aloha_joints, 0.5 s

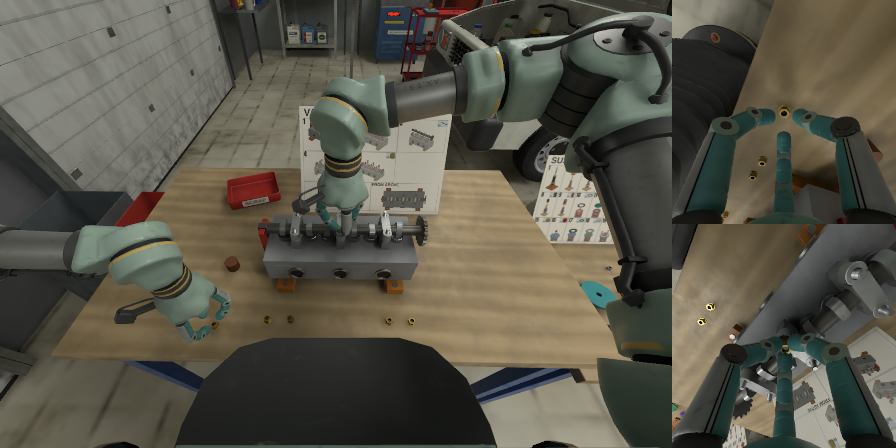R joints 110 14 -108 101 -99 89 -134, 453 -11 1018, 0 0 -100, 99 17 0, 8, tips 0 -10 146, 12 6 146, -10 7 147. L joints 94 62 -115 142 -132 89 113, 309 266 892, 0 -1 -100, 54 84 -1, 24, tips 0 20 147, 17 -10 146, -17 -10 147. Torso joints 383. Base. Head 0 48. Camera 105 2 1416, 67 0 -74, 0 -100 0
[1.641, 1.079, -2.007, 2.474, -2.312, 1.562, 1.968, 0.17, 0.000, 0.020, 0.147, 0.017, -0.010, 0.146, -0.017, -0.010, 0.147, 1.919, 0.239, -1.877, 1.769, -1.734, 1.551, -2.331, 0.06, 0.000, -0.010, 0.146, 0.012, 0.006, 0.146, -0.010, 0.007, 0.147, 0.383, 0.000, 0.000, 0.000, -0.002, 0.836]

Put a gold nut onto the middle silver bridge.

[1.641, 1.078, -2.007, 2.474, -2.312, 1.562, 1.969, 0.17, 0.000, 0.020, 0.147, 0.017, -0.010, 0.147, -0.018, -0.010, 0.147, 1.880, 0.255, -1.827, 1.771, -1.785, 1.604, -1.277, 0.00, 0.000, -0.001, 0.142, 0.000, 0.000, 0.140, 0.001, -0.002, 0.139, 0.383, 0.000, 0.000, 0.000, -0.003, 0.834]
